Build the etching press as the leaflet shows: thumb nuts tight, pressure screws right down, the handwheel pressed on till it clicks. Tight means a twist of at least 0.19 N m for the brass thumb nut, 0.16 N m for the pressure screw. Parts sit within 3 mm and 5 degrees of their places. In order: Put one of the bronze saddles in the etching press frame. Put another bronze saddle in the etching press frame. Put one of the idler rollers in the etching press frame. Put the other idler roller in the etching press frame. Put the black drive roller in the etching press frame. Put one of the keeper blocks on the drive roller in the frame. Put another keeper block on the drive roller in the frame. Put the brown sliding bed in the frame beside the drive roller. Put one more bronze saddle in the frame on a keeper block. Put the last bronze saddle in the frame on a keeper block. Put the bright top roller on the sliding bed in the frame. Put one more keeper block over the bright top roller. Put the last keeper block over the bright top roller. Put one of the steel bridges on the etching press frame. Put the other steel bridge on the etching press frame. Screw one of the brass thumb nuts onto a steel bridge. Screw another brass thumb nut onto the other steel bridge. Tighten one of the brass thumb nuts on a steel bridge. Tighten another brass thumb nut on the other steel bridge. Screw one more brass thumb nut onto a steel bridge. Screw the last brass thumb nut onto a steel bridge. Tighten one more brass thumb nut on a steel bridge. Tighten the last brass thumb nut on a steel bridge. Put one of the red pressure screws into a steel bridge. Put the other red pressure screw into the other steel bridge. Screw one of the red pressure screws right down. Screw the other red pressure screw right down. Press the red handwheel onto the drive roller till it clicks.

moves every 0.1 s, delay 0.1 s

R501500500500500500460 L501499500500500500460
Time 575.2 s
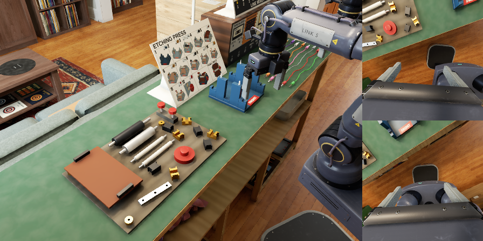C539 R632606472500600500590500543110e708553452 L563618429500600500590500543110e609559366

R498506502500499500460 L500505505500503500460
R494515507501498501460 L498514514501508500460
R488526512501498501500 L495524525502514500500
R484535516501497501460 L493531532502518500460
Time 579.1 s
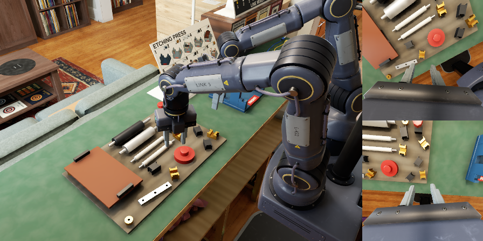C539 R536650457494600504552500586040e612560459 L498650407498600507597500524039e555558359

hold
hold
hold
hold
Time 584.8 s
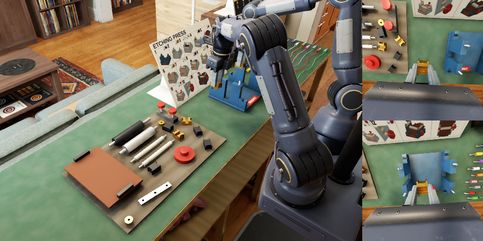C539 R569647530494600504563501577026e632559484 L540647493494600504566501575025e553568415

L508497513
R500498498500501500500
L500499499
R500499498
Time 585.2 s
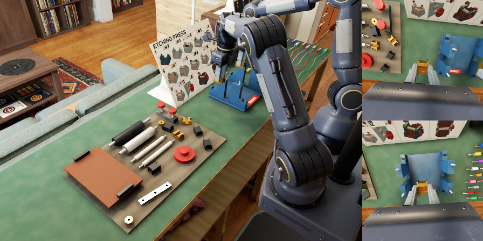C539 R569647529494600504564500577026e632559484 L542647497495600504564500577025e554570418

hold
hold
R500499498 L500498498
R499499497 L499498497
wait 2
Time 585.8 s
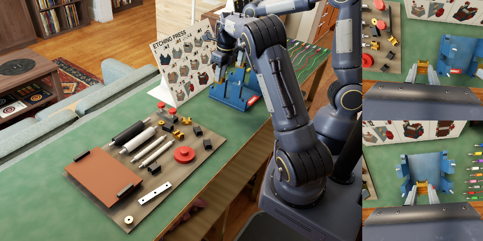C539 R569647529494600504564500577026e632559484 L542647496495600504564500577025e554570418

hold
B500498500
B501488499
B501472498
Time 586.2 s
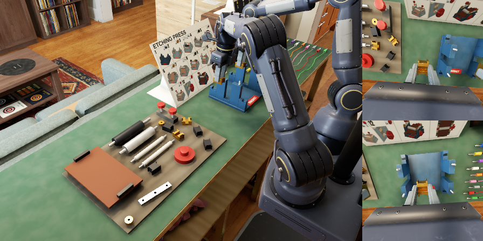C539 R569647530494600505564500577026e633559485 L542647497495600504564500577025e555570420

B502459497
B502454496
L501499500 B502456496
B501468497
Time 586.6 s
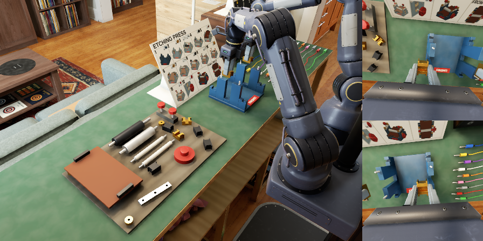C539 R583647546494600504565501576026e645559500 L556647514495600504565501576025e566570435

B500483499
hold
hold
hold
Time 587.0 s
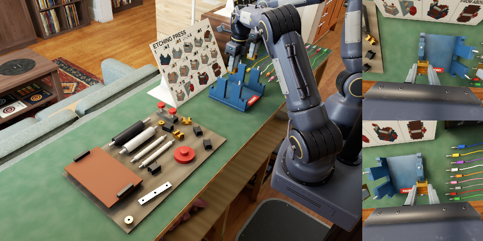C539 R585647548494600504565500576026e648559503 L557647516495600504565500576025e569569438

hold
hold
hold
hold
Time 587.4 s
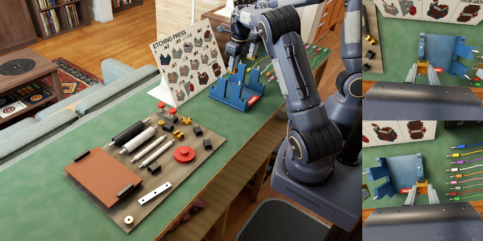C539 R586647549494600504565501576026e648559503 L558647517495600504565500576025e569570438

R497508497 L498508496500499500500
R495516495500499500500 L497517494
R496520496 L497521495501499500500
R500518498501499500500 L499519497
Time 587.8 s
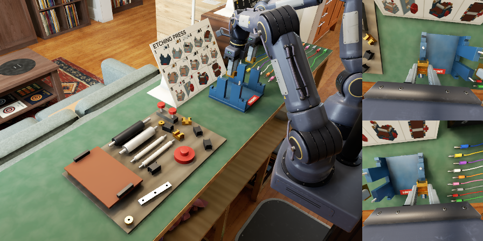C539 R584653548494600504564500577026e645561504 L557653515495600504564500577025e568570438

R501511499 L500511498
hold
hold
hold
hold
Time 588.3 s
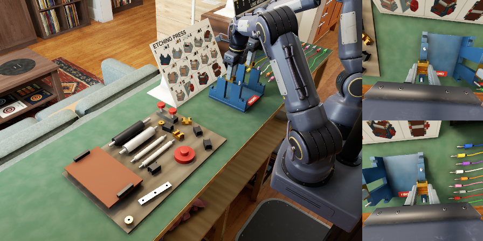C539 R584656548494600505564500577026e644561504 L557656515495600505564500577025e567571439

hold
hold
R501498499 L501499500
hold
R501499500
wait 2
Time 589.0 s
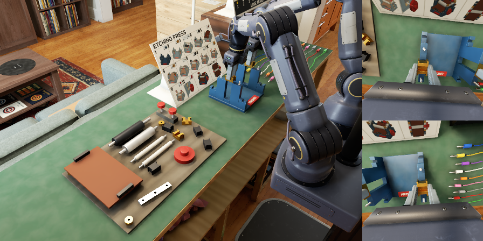C539 R584656548494600505564500577026e644561504 L557656516495600505564500577025e568571439

R500500498 L501501499
R500502498 L501503499
R500507499 L500507499
R501512499 L500512498
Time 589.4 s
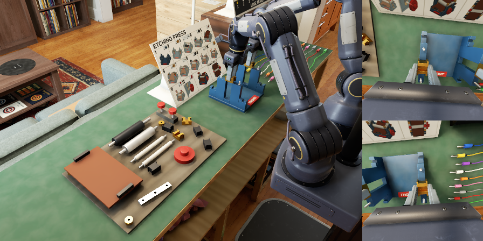C539 R584658548494600505564500577026e643561505 L557658516495600505564500577025e567571440

R501518499 L500519499
R501522499 L500523499
R501525499 L501524499
R500525499 L501525498
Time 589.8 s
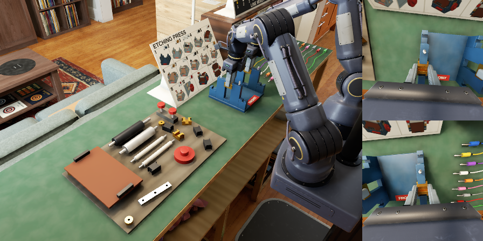C539 R584667548494600505564500577026e639564507 L557668516495600505564500577025e567574443

R501524499 L501524498
R501524499500500500500 L500525499
R500521499 L500521499
R500517499 L500517499
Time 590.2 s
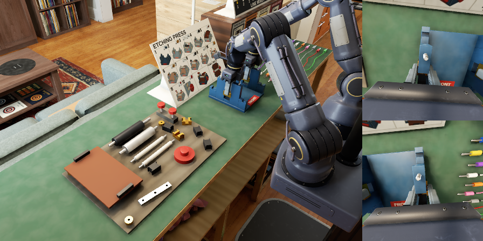C539 R584678548494600504564500577026e634567510 L557678516495600505564500577025e566578447

R501509499 L500509499
R501502499 L501502498
hold
hold
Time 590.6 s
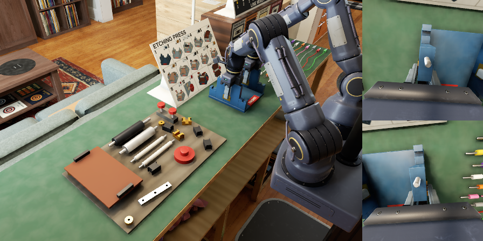C539 R584681548494600504564500577026e633568511 L557681516495600505564500577025e565578447

R500499499500500500515 L501499499500500500514
R500499499500500500506 L501499499500500500506
hold
hold
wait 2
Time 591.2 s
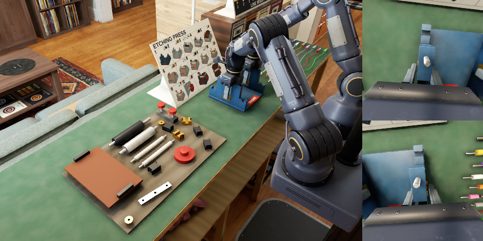C539 R584681548494600504564500577032e633568511 L557681516495600505564500577031e566578448

R501497499 L500498499
R501488499 L500487499
R500476499 L500473499
R500463499 L500459499
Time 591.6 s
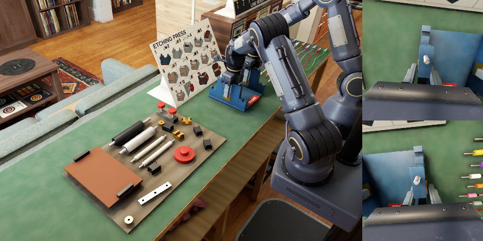C539 R584676548494600504564500577032e636566510 L557675516495600505564500577031e566576445

R501455498 L500451498
R499450498 L497447496499502500500
R496451495500503500503 L491449492499507500503
R486465484499514500500 L478467481499516500500
